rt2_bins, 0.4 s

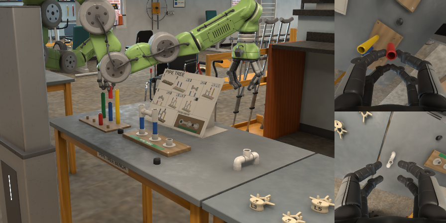R 504 -461 1185, 0 0 -100, -34 94 0, 33, tips 18 -25 146, 18 24 146, -18 24 146, -18 -24 146. L 447 325 1063, 1 1 -100, -88 -47 -1, 15, tips 18 17 146, 18 -14 146, -18 -5 146, -18 6 145. Base. Camera -622 -1326 1467, 64 72 -26, 75 -66 0

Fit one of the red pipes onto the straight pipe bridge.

0 128 128 128 128 128 128 189 128 128 128 128 128 128 128 128 128 128 128 128 137 53 142 128 128 128 255 128 128 128 128 128 128 128 128 128 128 128 128 128 128 128
